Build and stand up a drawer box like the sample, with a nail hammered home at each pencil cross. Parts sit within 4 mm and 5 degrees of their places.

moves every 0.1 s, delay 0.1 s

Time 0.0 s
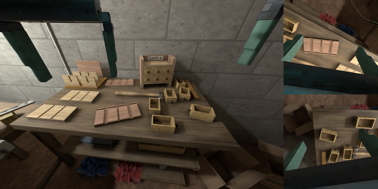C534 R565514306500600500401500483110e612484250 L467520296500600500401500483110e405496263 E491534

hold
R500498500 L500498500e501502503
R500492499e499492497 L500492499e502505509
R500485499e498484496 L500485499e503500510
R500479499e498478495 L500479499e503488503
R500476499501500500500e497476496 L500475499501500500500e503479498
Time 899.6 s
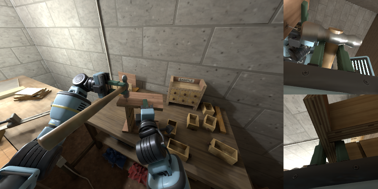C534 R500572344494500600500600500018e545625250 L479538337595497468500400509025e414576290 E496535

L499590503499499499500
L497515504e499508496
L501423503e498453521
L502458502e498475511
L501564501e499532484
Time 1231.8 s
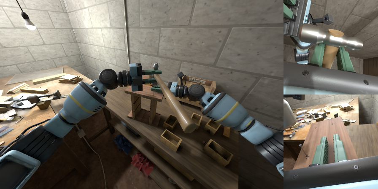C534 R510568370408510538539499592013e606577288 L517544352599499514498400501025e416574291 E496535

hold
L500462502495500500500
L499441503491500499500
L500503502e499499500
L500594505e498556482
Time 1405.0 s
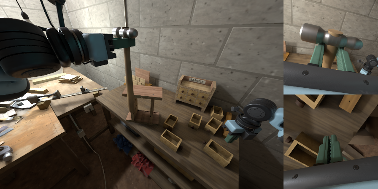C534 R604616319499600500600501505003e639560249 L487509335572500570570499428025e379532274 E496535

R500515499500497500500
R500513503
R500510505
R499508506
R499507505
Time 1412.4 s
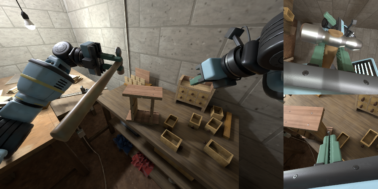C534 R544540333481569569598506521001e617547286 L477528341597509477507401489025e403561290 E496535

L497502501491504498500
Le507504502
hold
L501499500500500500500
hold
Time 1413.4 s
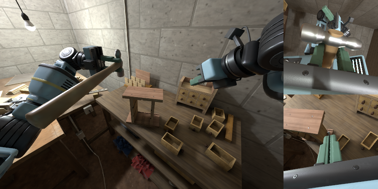C534 R544540333481569570598506521001e617547286 L476529341596504472504400499025e405562292 E496534

B535498503
B519498502
hold
hold
hold
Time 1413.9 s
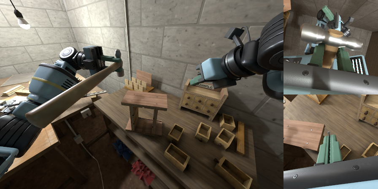C534 R544540333481569570598506521001e617547286 L477529341596504472504400499025e406562292 E496535

hold
hold
hold
hold
hold
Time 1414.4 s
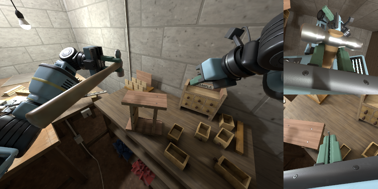C534 R544540333481569569598506521001e617547286 L476529341596504472504400499025e406562291 E496535

hold
R492503501503500501500 L500500500
R482505502507499501500
R473508503510498502500
R467510504513498503500
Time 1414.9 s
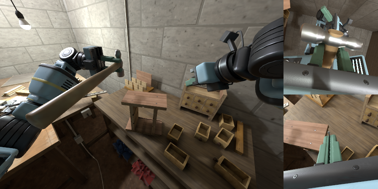C534 R537542334479562575597505523001e614549288 L477529341596504472504400499025e406562291 E496535

R462512504515498503500
R459512504516498503500
R458512504517498504500
R457512503517498504500
R457512503517498504500
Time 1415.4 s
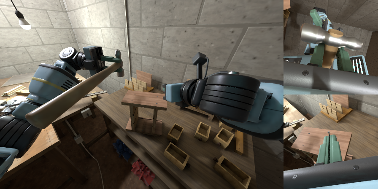C534 R515549336473536589596504528001e601558296 L477529341596504472504400499025e406562291 E496535

R458512503517498504500
R458512503517498503500
R459511503517498503500
R461512505516498503500
R465513506514498503500
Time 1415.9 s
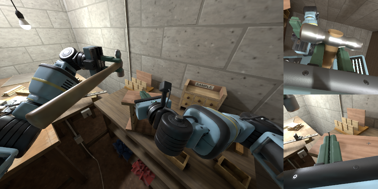C534 R493556338468506595595501532001e584570301 L477529341596504472504400499025e406562291 E496535

R473514510510498502500
R483515514505499501500
R491514515502500501500
R496510512
R498505506
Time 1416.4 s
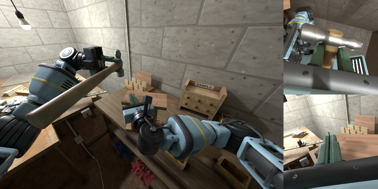C534 R484563345467496594594500533001e578576301 L477529341596504472504400499025e406562291 E496535

hold
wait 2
R500500500
hold
R501501500497500499500
R502503499495500498500 L500499500
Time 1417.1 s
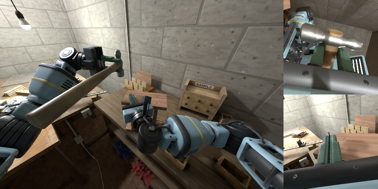C534 R484564345467498594594500533001e578576301 L477529341596504472504400499025e406562291 E496535

R502504499495500498500
R502505499496500499500
R501504500
hold
hold
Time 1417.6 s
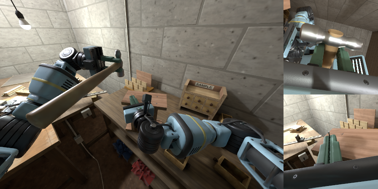C534 R484566345467504594594500533001e578575301 L476529341596504472504400499025e406562291 E496535

hold
R500500499
R500501499501500500500
R500502499
hold
R500501500
R500502500
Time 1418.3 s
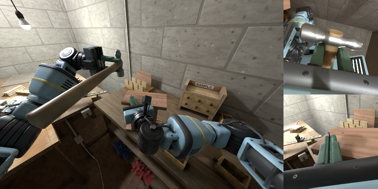C534 R484566345467503594594500533001e578576301 L477529341596504472504400499025e406562291 E496535

hold
hold
L506508498500501500500
R500502500 L512518496500503500500
L517524496499504500500
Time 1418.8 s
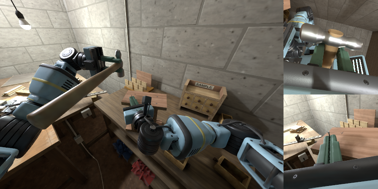C534 R484567345467503594594500533001e579576301 L478532341595504471504400499025e407564291 E496535

L517524495499504500500
L515521496499503500500
L510515497500502500500
L506508498
hold
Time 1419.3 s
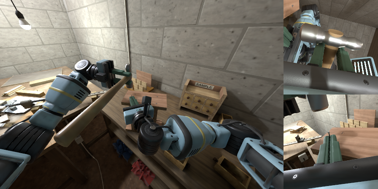C534 R484567345467503594594500533001e578576301 L485543339594504465504400499025e411570291 E496535

hold
hold
L500486500498501499500e499491502
L500481499
L500517499499500499500
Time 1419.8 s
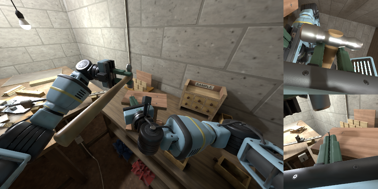C534 R484566345467503594594500533001e578576301 L486539338593503464503400500025e411567292 E496535

L500553500
R500502500 L500514501e500508497
L500457500e501475508
L501485498e499489503
L501542499e498522492
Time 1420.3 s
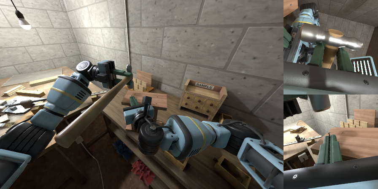C534 R484567345467503594594500533001e578576301 L486543338593504464504400500025e410570291 E496535

L499526502
L499476501
L501467499
hold
L499499501499500500500
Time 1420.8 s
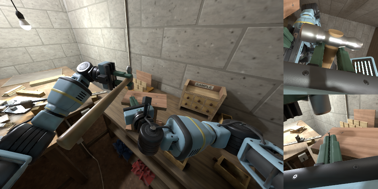C534 R484567345467503594594500533001e578576301 L486543338593503465503400500025e411571291 E496535

hold
hold
L501493499
L501463499499500499500e501479506
L502445498e503469509
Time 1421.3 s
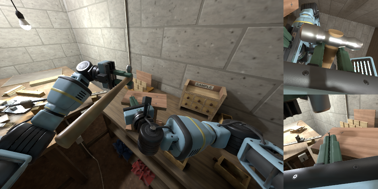C534 R484567345467503594594500533001e579576300 L486537338593502464503400502025e411567292 E496535

L502510498e498507498
L501595501e495554483
L498558502e497534489
L498442500e504468510
L502425498e504456514
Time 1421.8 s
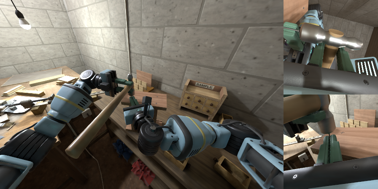C534 R484567345467503594594500533001e579576300 L486540338593501464502400502025e412569291 E496535

L503522498e498512496
L499590502e495551484
L497514503e499510497
L500412500e506450516
L503455497e502474508
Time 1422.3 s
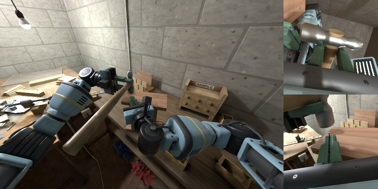C534 R484567345467503594594500533001e579576300 L486534338593502464502400502025e412566292 E496535

L502569499e496538487
L498585503e501553485
L497503501e506509499
L502465499
L502473499
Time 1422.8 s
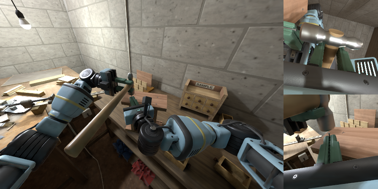C534 R484567345467503594594500533001e578576300 L486545337593502464503400501025e412573290 E496535

L500495500
hold
hold
hold
L500461500499500498500
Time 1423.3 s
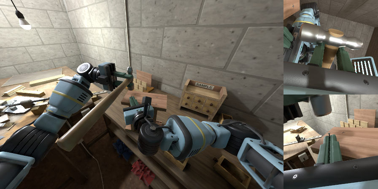C534 R484567345467503594594500533001e578576300 L486544337593502464503400501025e412573290 E496535

L500440500498500496500
L500504499499500497500e499506498
L501593502e494552481
L499577503
L499492500
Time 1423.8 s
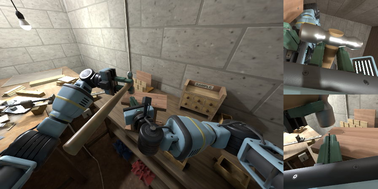C534 R484567345467503594594500533002e579576300 L486552337593496465496400503025e413580288 E496535

L502463499
L501474498
hold
hold
hold
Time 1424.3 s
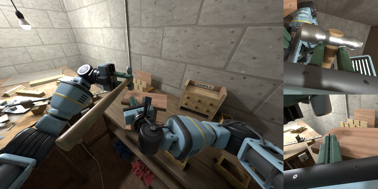C534 R484567345467503594594500533001e579576300 L486543337593498464499400503025e413575290 E496535

hold
R500500500500500500500
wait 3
R500500500500500500500
hold
hold
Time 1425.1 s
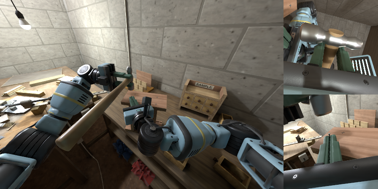C534 R484567345467502594594500533001e579576300 L486543337593498464499400503025e413575290 E496535

hold
R500500500500500500512
hold
hold
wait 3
R503498494499500500500
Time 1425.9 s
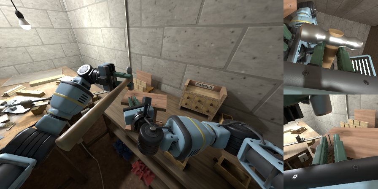C534 R484567345467502594594500533013e578576300 L486543337593498464499400503025e413575290 E496535

R507497489498501500500
R517497494497505499500
R526499502496510499500
R531500508495512500500
R532501511495513500500
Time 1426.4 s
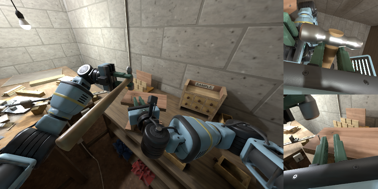C534 R494566344478508597598502522013e582576300 L486543337593498464499400503025e413575290 E496535

R528500510495512499500
R523502508496509499500
R516504506498506500500
R509507503499504500500
R504506501499502500500
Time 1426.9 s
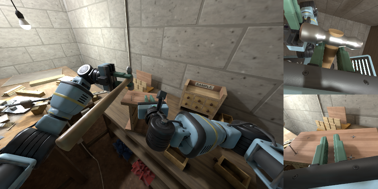C534 R505568348493514599600502507013e584576299 L486543337593498464499400503025e413575290 E496535

R501505500
R500506500
R499508500
R499509500
R500510500
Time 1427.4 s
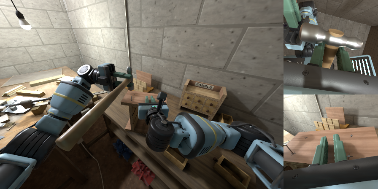C534 R505568348493512599600502507013e584577299 L486543337593498464499400503025e413575290 E496535

R500511500
hold
hold
R500512501
R500513501
hold
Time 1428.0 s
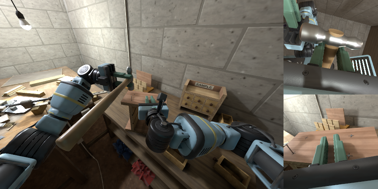C534 R505568348493511599600502507013e585577299 L486543337593498464499400503025e413575290 E496535

hold
L499500503493500500500
L498500504488500501500
L499500503491500501500
hold
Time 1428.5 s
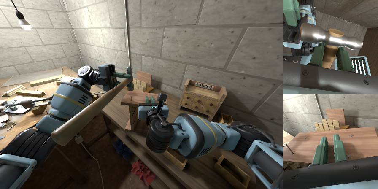C534 R505568348493511599600502507013e585577299 L486543338593495465500401513025e413576290 E496535

hold
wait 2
L500499502
L500500503
hold
hold
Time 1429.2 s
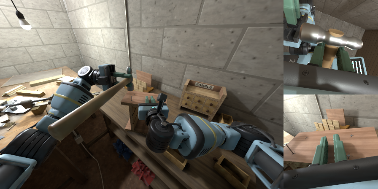C534 R505568348493511599600502507013e585577299 L486543338594495465500401514025e413575290 E496535

hold
L500465501
L500446501e502469510
R500513500 L501510501e498503498
L501598503e497551481
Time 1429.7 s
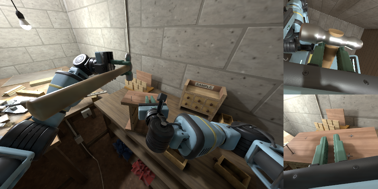C534 R505568348493511599600502507013e584577299 L486536339594496465501401513025e413571292 E496535

L499558504e499533489
L499441502e502470511
L501427500e501459515
L502520499e498510495
L500590503e498548483
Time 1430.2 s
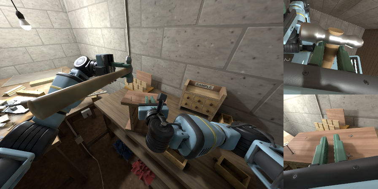C534 R505568348493511599600502507013e584577299 L486541339594496465501401513025e412574291 E496534

L498511503e500507498
L500417501e502453517
L502463500e500479507
L502574500e499538485
L498565504e499537487
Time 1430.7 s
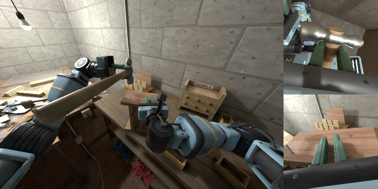C534 R505568348493511599600502507013e584577299 L486549339594496465500401513025e413578290 E496534

L497450503e501474510
L501428501
L503519498
L501589502e498547482
L498513504e498507497
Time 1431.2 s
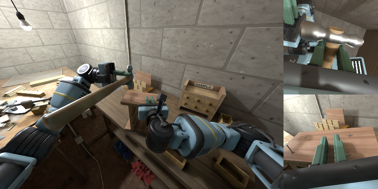C534 R505568348493511599600502507013e584577299 L486553338594494465499401514025e413581288 E496534

L499417502e502452517
L502464500e500480507
L502574500e498538485
L498566504
L497450503
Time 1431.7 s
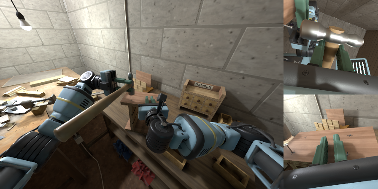C534 R505568348493511599600502507013e585577299 L485553338593493465498401514025e414580288 E496535

L502427500e501459515
L504519498e497508496
L500588502e497546483
L497513504e500508497
L499417502e502454517
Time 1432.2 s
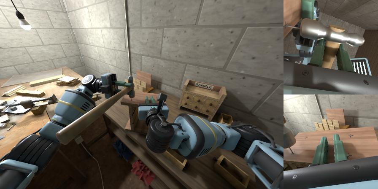C534 R505568348493511599600502507013e585577299 L486550339593493465498401515025e414579289 E496535

L503464500e500480507
L502575500e499539485
L498577503e499542484
L498492502e499497501
L502465502
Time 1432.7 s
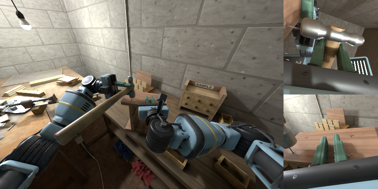C534 R505568348493511599600502507013e585577299 L486551338593494465499401515025e414579288 E496535

L502474500
hold
hold
hold
hold
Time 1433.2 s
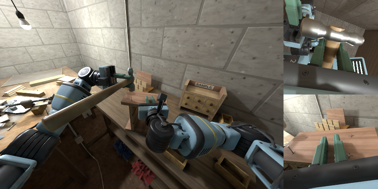C534 R505568348493511599600502507013e585577299 L486544338594495465500401514025e413576290 E496535

L498466497502500503500
L496448493504501506500
L497510495e491500497
L500598501500499501500e492550480
L499560504e497533488
